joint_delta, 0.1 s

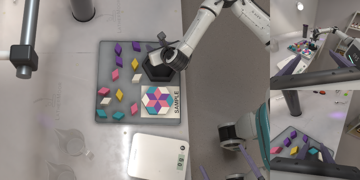R joints 106 52 -109 106 -115 104 122, 499 -404 986, 20 -61 -77, -95 -32 0, 46. L joints 40 42 4 135 -73 83 17, 345 96 1184, 23 -91 -36, -88 -35 33, 128. Torso joints 348. Camera 635 259 2414, -3 -32 -95, -100 8 0

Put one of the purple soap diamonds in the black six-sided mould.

R479455508359503470454500 L500500500500501500500500
